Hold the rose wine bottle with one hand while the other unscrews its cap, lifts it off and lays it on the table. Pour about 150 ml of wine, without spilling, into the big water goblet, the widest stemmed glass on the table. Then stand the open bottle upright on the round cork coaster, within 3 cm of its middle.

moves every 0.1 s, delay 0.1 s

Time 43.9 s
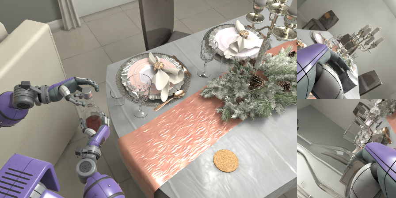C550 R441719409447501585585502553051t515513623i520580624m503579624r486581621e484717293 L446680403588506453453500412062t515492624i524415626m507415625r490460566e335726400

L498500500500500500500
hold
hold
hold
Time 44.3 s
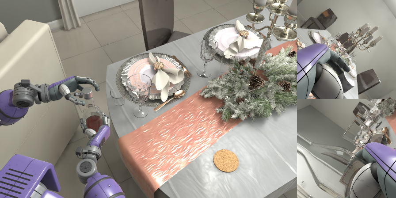C550 R441719408447501585585502553051t515513623i520580624m503579624r486581621e484717293 L447679403587506452452501412062t515492624i524415626m507415625r490460566e335725400

hold
hold
Le504504496
Le506507494
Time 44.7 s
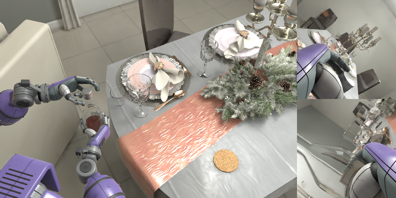C550 R441719408447501585585502553051t515513623i520580624m503579624r486581621e484717293 L447679403588506452452500412062t515492624i524415626m507415625r490460566e335725400

Le508507493
hold
L500499499
hold
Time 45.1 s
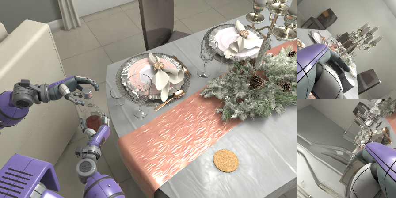C550 R441719409447501585585502553051t515513623i520580624m503579624r486581621e484717293 L446679403588506452452500412062t515492624i524415626m507415625r490460566e337727398

hold
R510498498 L510500498e505494504
R521498497 L521499497e512489506
R531497497 L530497496e522488505
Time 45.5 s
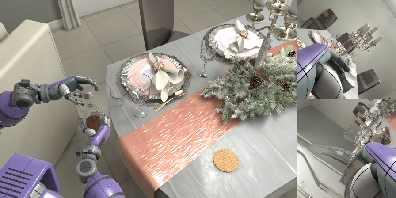C550 R442719408447501585585502553051t515513623i520580624m503579624r486581621e484716292 L447679403588506452452500412062t515492624i524415626m507415625r490460566e337727399

R534497496 L533494496
R529497497 L529487497500503500500
R522497497 L523478497500507500500
R513497498 L514473499500514500500
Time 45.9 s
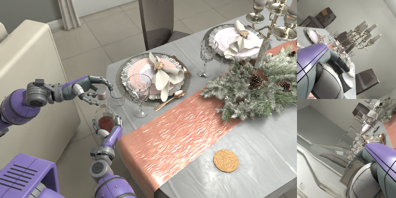C550 R454719407447501585585502553051t515513623i520580624m503579624r486581621e489705288 L460676401587506451450500413062t515492624i524415626m507415625r490460566e347722400

R507498499 L507471500500521501500
R503498500 L502471504504525504500
L500473506510527507500
R499498499 L497476503516528508500e521446507
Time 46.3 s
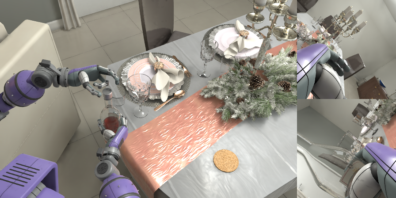C550 R458718407447501585585502553051t515513623i520580624m503579624r486581621e489702287 L464666401571509430430500429062t515492624i524415626m507415625r490460566e351704408

R497498499500500498500 L493479499520527507500e520440504
R494498500501500497500 L488481497526525505500e513438501
R492498501502499496500 L482488495530520501500e501447502
R490498501502499495500 L478494493534517497500e490459503
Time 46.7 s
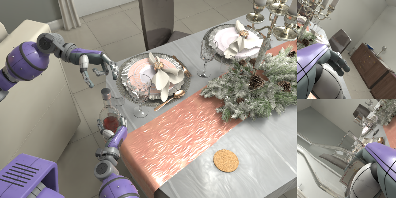C550 R457718407447502585585500553051t515513623i520580624m503579624r486581621e489703287 L460658401539537415408507461062t515492624i524415626m507415625r490460566e358681410

R488498501502499494500 L475497493536516495500e485468503
R486498501503499493500 L474498491536516494500
R486498501503499493500 L474499490536515494500
R486499501503499493500 L474500489536515494500
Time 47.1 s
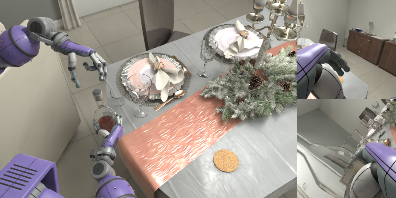C550 R452718407446502584584491554051t515513623i520580624m503579624r486581621e487708288 L450658399524573436403525491062t515492624i524415626m507415625r490460566e354667411

R485498501503499493500 L473500489536515494500
R485498501503499493500 L473501489535515495500e481487503
R486498501503499492500 L473500488536515495500e478484502
R486498501503499492500t503536493m501491498 L474501488535516495500e478488502
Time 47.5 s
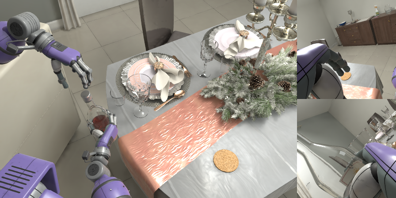C550 R446718408445503584582481554051t515513623i520580624m503579624r486580621e484714289 L440659396522594474408529526062t515492624i524415626m507415625r490460566e346662413

R486499501503498493500 L476503490531518496500e485492501
R486497501503498493500 L479501492527523497500
R488499501502499494500 L484502496521528500500
R491496500502500495500 L488499497516533503500
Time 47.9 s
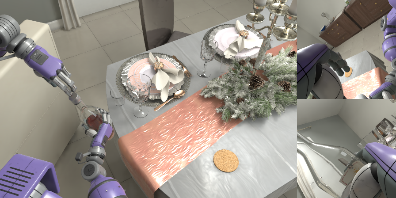C550 R441719409444505583578471555052t515513624i520580624m504579625r486580621e482719291 L430660394527595512421516559062t515492624i524415626m507415625r490460566e339659414

R494499500501500496500 L491501499513535506500
R496499500501499497500 L492500500512536507500e523491492
L493500500512537507500e521481489
L494500500512538507500e517471485
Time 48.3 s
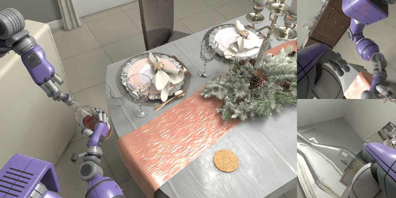C550 R438718409444505583577465554052t515513624i520580624m504579625r486580621e481721292 L426660393529594518457497590062t515492624i524415626m507415625r490460566e347657412

L496501500512537507500e516467482
L497500501512536507500e518469480
L499501501512537507500e521470477
L500503501511537507500e523473476
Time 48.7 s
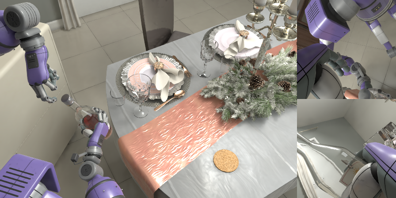C550 R437718409443505582576465554051t515513624i520580624m504579625r486580621e481722292 L424660394530594518509479597062t515492624i524415626m507415625r490460566e353645405

L501503500512537507500e520470472
L501502500511535507500e514467467
L500501501510530506500e510467467
L500501501508524504500e507475473
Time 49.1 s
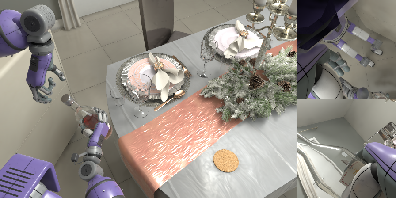C550 R437718409443505582576465554051t515513624i520580624m504579625r486580621e481722292 L424661394529594517558468575062t515492624i524415626m507415625r490460566e361633394

L500501501506518503500e505484481
L500501500504512502500
hold
hold
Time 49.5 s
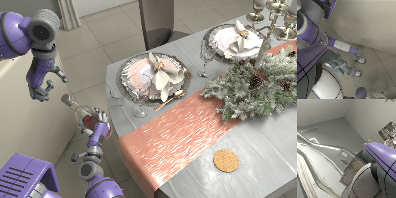C550 R437718409443505582576465554051t515513624i520580624m504579625r486580621e481721292 L424661395529594518577466553062t515492624i524415626m507415625r490460566e363626385

L500500500500500500500
hold
hold
L502507501
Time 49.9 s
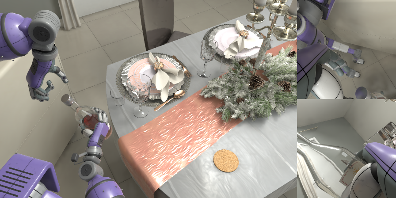C550 R437718409443505582576465555051t515513624i520580624m504579625r486580621e481721292 L424662395529594518578466552062t515492624i524415626m507415625r490460566e363626385

L504515503499500501500
L507524505e507519513
L509529506499500501500t500497500i500502500m500503500e508526517
L509530506t500495500i500504500m500505500e508527517
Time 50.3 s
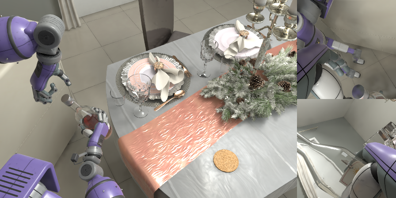C550 R437718409443505582576465554051t515513624i520580624m504579625r486580621e481721292 L426667396528594517578467553062t515492624i524415626m507415625r490460566e365630387

L507524504t500495500i500504500m500505500e506520512
L505518502t499500500i500500499m500501500e504514508
L503513501t500493500i500503500m500503500r500500499
L502507501t500499500m500501500r501500500
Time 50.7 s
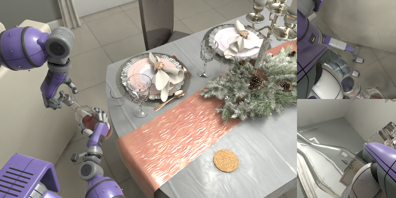C550 R437718409443505582576465554051t515513624i520580624m504579625r486580621e481721292 L429677398528595516579468553053t515488624i524418625m507419625r490460566e368638393

Lt500494499i500504500m500504499
Lt500501500i500501500m499500500r500500501
Lt500499500i500503500m500502500
Lt500497500i500505500m500504500
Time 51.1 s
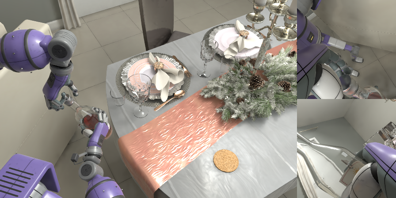C550 R437718409443505582576465554051t515513624i520580624m504579625r486580621e481721292 L429679398528595516579468553046t515483624i524422625m506422625r491460566e368640393

Lt500496500i500505500m500505500
Lt500496500i500505500m500505500
Lt500496500i500505500m500505500
Li500505500m500505500
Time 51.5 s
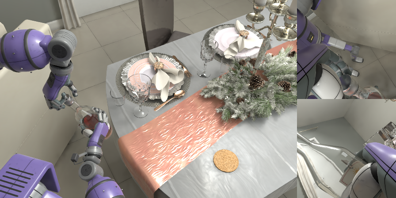C550 R437718409443505582576465554051t515513624i520580624m504579625r486580621e481722292 L429679398528595516579468553039t515481624i524427625m506426625r490460566e368640393

Lt500496500i500505500m500505500
Lt500496500i500505500m500505500
Lt500496500i500503500m500499500
Lm500502499
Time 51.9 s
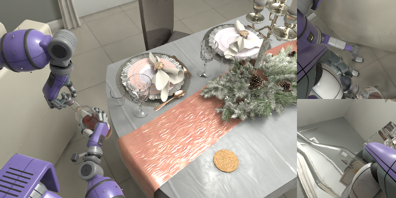C550 R438718409443505582576465555051t516513624i520580624m504579625r486580621e481721292 L429679398528595516579468553029t515476624i524433626m506432625r490460566e368639393

Lt501487497i499507498m500507498r500500497
Lt502479494i498512496m500512496
Lt501484495i498510497m500508497r500500497
Lt501482495i499511497m500510497r500500497
Li499511497r500500497
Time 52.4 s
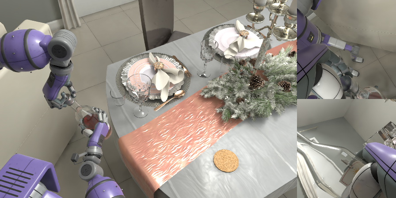C550 R438718409443505582576465555051t516513624i520580624m504579624r486580621e481721292 L429679398528595516578468553026t516474624i524434625m506433625r490460563e368639393

Lt501481495r500500497
Lr500499497
L500500500500499500500t501479494i498511497m499510496
L500500500498492499500r500499497
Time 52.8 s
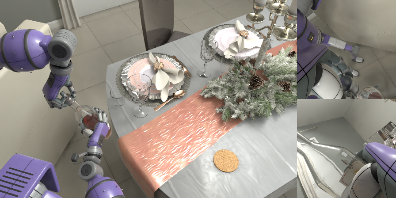C550 R438718409443505582576465555051t516513624i520580624m504579624r486580621e481721292 L429679398528595516578468553025t516475624i524434625m507434625r490459560e368640393

L500500499495483497500
L499500500491471494500t503478494i498512497m500511496r500499498e485502513
L499500500488461493500
L499500500486454492500t504476492i498512496m500512495r500499499
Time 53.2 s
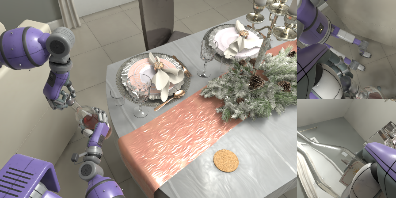C550 R438718409443505582576465555051t516513624i520580624m504579625r486580621e481721292 L430679398528595516563469571025t514474624i524435625m506434625r490458556e365640396

L500500500485449491500t505475492i498513496e459517529
L499499500484447491500
L499499500485448491500
L499500500485447490500
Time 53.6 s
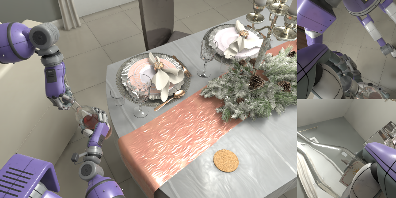C550 R438718409443505582576465555051t516513624i520580624m504579625r486580621e481721292 L430679398527595516499483599025t514474624i525435625m507434625r490457555e350645406

L499500500484446490500
L499500500484447490500
Rt502537492r502491498 L500499500485449490500
L500499499486453491500
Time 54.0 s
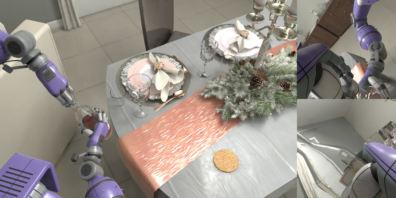C550 R437718409443505582576465555051t515513624i520580624m504579625r486580621e481721292 L429679398527595516431507572025t515475624i525435625m507434625r490457555e329645410

L500500499487456492500
L499500499489462493500e491453465
L499500499491469494500e496470476
L499500499492474495500e500489490
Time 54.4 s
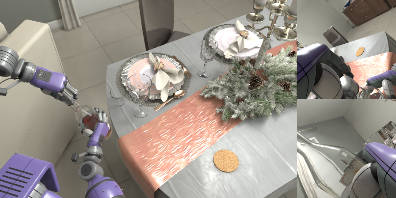C550 R437718409443505582576465555051t515513624i520580624m504579624r487580621e481721292 L429679398527595516404525516025t515475624i525435625m507434625r490457555e320628399

L500500500493475496500t505474492i497513496m499512496e502499499
L500500500492473496500e506505505
L501500500490465494500e513513512
L501500500487455492500e525519517
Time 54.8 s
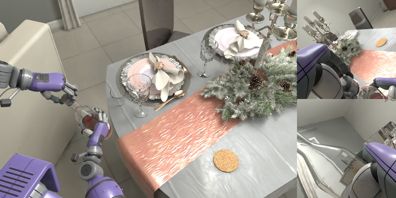C550 R437718409443505582576465555051t515513623i520580624m504579625r487580621e481721292 L429679398527595516407530478025t515475624i525435625m507434625r490457555e320626398

L501500500486449491500e539523518
L501499500485448491500e550527516
L500500500484446491500e557525509
L500501499485448491500
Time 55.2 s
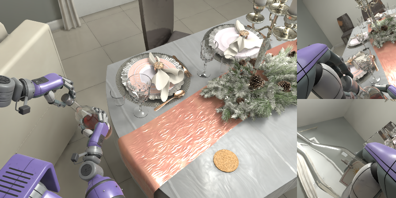C550 R437718409443505582576465555051t515513624i520580624m504579624r487580621e481721292 L429679398528595516447529421025t516475624i524435625m506435625r490457555e334635404

L500500499485448492500e546492482
L500500498484446492500e540480472
L499500499484447492500e534476467
L499500499485449492500e529485473
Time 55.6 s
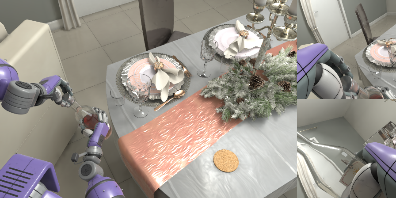C550 R438718409443505582576465555051t515513624i520580624m504579624r487580621e481721292 L429679398528595516519511402025t516475624i524435625m506435625r490457555e353635399

L500500499487455493500
L500500499490465494500
L499498500495481497500
L498496499498493499500
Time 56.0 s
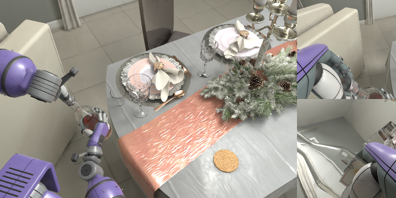C550 R438718409443505582576465555051t515513624i520580624m504579624r487580621e481721292 L429679398528595516573490432025t516475624i524435626m506435625r490457555e363632391

L499496499
hold
L500499500500500500500
hold
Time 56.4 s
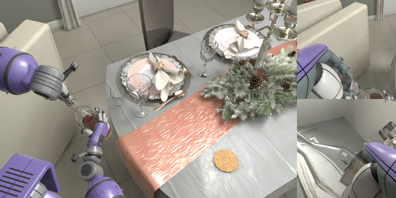C550 R438718409443505582576465555051t515513624i520580624m504579624r487580621e481721292 L429678398528595516577488437025t516475624i524435626m506435625r490457555e364632391

hold
hold
L498495498e497494496
L496488497e495488492
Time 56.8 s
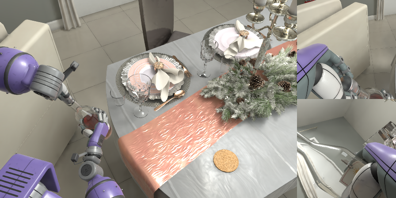C550 R437718409443505582576465555051t515513624i520580624m504579624r487580621e481721292 L429677398528595516577488437025t516475624i524435626m506435625r490457555e364632391

L494480496e493482488
R501498499500501498500 L493475496500502501500e492484490
R507498499500502498500 L496479499499509504500e494490494
R514497498500503499500 L500487502498517508500
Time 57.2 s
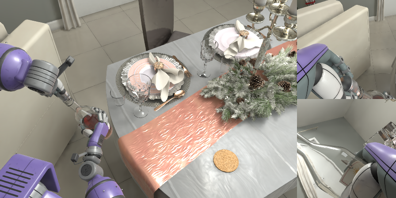C550 R438718409444505583576465554051t515513623i521580624m504579625r487580621e481721292 L427670397527595516576489436025t517475624i524435626m506435625r490457555e361626387

R525495497499506499500 L505494505498525512500
R533494497499508498500 L508500507498531515500
R542493496499509497500 L510505509498535516500t502474492m499511496
R550492495499511497500 L511509509498536515500
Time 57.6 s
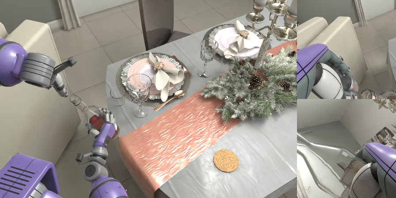C550 R445717408449506586579465550051t514513623i521580624m504579624r487580621e483716290 L428667398518598508558495419025t517475624i524435626m506435625r490457555e361626387

R553491495499512497500 L514519507500535511500e498509510
R554491496499513498500t504537493r500492498 L518531505503535506500e497516517
R554491497499513498500 L521541505505534502500
R553492499499513497500 L522546505505533499500
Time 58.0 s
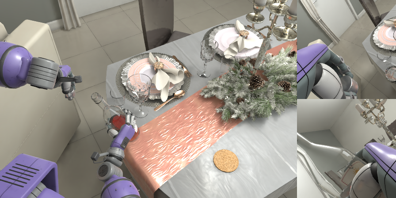C550 R469714406464508593586463536051t514513624i521580624m504579625r487580621e489703287 L433675401501600503506503400025t516474624i524435626m505435625r490457555e361631392

R552491503499512497500 L522548504505533498500e494534526
R551489508499512498500 L522548504505532498500e495544528
R550488515498513497500 L523549505505530498500e496544524
R548488520498513497500 L522549506504527498500e499546519
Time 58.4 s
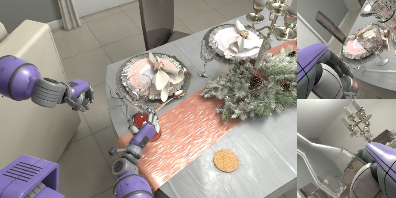C550 R490712407480510598589461522052t515512624i521580624m504578624r487580621e492695288 L443694403504600509460510409025t516474624i524435626m505435625r490457555e359645402

R548487523499513497500 L522549506503520498500e501555517
R547488524499513498500 L521549507502513497500e507558510
R548487525498513498500 L521549508502508497500e508557505
R547488525498512498500 L521549510502506498500e508555500
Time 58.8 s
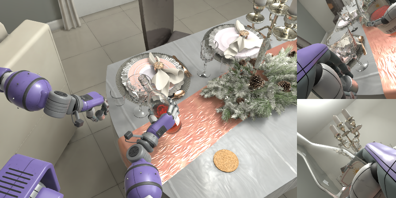C550 R511707416498511599591459506052t515512624i521580624m504578624r487580621e492702295 L452714406510599511435515425025t516474624i524435626m505435625r490457555e360665408

R540489521498511498500 L521545510502505498500e509551495
R533491518498509498500 L521543512502505498500e508549492
R524492513498507498500 L520535515e510535490
R517493509499505498500 L520530518t502474492
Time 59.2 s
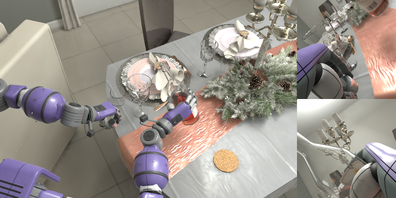C550 R528704425513513598590457494051t515512624i521580624m504578624r487580621e490709307 L462733410513598513429518432025t516474624i524435626m505435625r490457555e364686407

R509495505499503499500 L520524520500500499500
L519521519
R499498500 L516517516
L512513512
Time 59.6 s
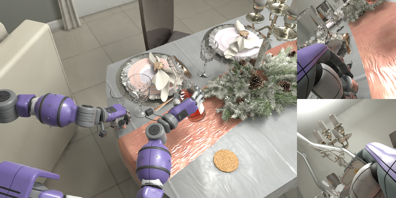C550 R534703428518513598589456489051t515512624i521580624m504578624r487580621e490711311 L470744418513598513429519433025t515474624i524435626m505434625r490457555e370694402

L508508508
L505505505
R499498499499500500500 L502502503
hold
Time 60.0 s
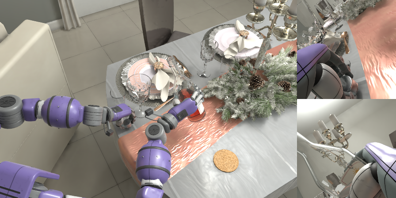C550 R534703428518513598589456489051t515512624i521580624m504578624r487580621e490711311 L474748422514598513429519432025t515474624i524435626m505434625r490457555e374696398

hold
hold
hold
hold
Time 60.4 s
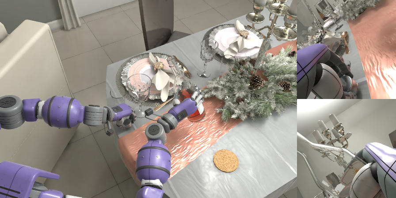C550 R533703428518513598589457489051t515512624i521580624m504578624r487580621e490711311 L474749422514598513429519432025t515474624i524435626m505434625r490457555e374696398

hold
R499497499 L499499499
Rt505537492
hold
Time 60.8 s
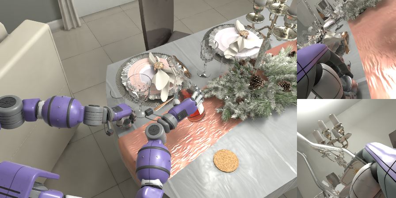C550 R533703428518513598589457489051t515512624i521580624m504578624r487580621e490711311 L474749422514598513429519432025t515474624i524435626m505434625r490457555e374696398

hold
hold
L500501500
L500503500
